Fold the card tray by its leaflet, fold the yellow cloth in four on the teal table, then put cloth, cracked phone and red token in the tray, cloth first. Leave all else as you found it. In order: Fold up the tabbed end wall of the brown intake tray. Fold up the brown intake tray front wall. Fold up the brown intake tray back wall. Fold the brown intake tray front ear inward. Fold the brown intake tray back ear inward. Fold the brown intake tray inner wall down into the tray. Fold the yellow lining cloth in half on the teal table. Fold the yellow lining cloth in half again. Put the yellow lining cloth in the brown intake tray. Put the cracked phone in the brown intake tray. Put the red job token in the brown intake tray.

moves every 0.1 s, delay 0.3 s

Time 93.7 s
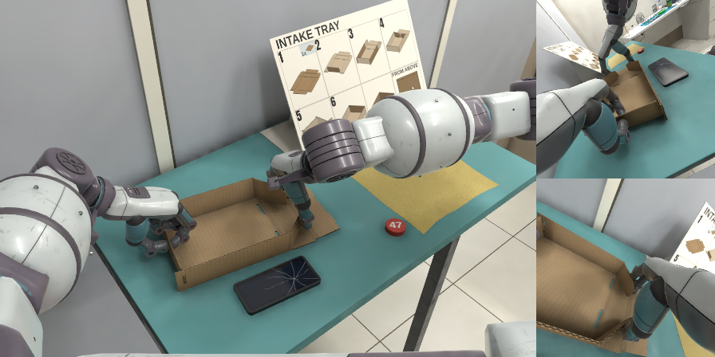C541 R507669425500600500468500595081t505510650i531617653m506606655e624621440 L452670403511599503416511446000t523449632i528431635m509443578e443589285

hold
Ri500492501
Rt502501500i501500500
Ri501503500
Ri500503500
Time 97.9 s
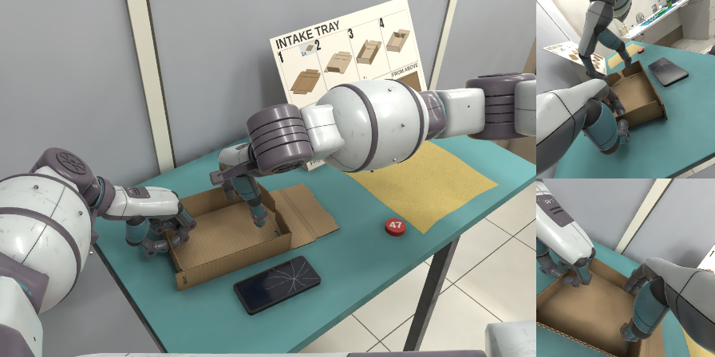C541 R484658414500600500460500592072t506511651i530600655m506606655e600618436 L452670403511599503416511446000t523449632i528431635m509443578e443589285

Rt501489500i500511500m500511500
Rt500490500i500508500m500511500
Rt500489500i500511500m500511500
Rt500490499i500510499m500510500
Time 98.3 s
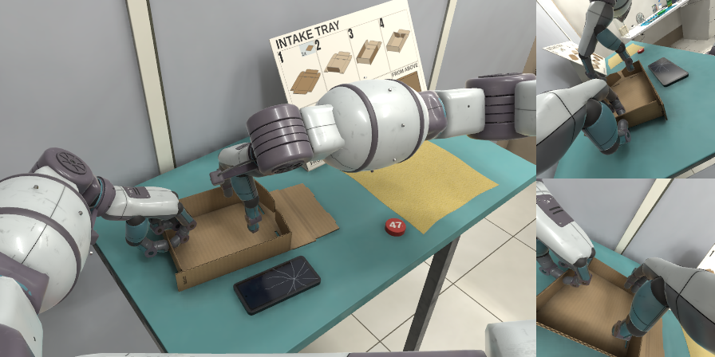C541 R484658414500600500460500592086t521505653i530611655m506612655e601618436 L452670403511599503416511446000t523449632i528431635m509443578e443589285

Rt500490497i500511497m500511498
Rt500490495i500512494m500511496
Rt500489495i500508496m500510495
Rt500487493i500514491m500509494
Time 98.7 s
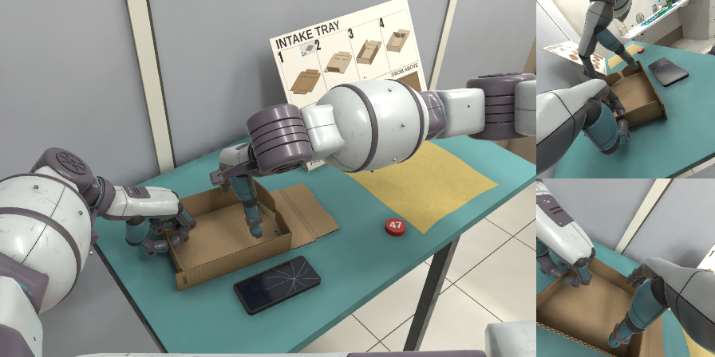C541 R484658414500600500460500592116t521490653i530627655m506626655e601618436 L452670403511599503416511446000t523449632i528431635m509443578e443589285

Rt500489493i500515490m500508494
Rt501488493i500515488m500507494
Rt498489492i500516488m500513490
Rt500490491i500512490m500509492
